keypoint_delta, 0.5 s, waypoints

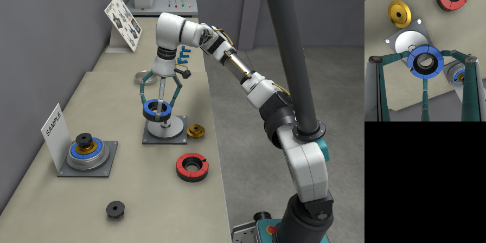R -85 559 793, -18 98 -1, -83 -16 -53, 96, tips 0 -53 199, 47 27 200, -49 28 199. Base. Camera 693, 0 62 79, 100 0 0

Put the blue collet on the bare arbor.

R501507534523485508562521500t500529496i462480493m537478493 B500500500
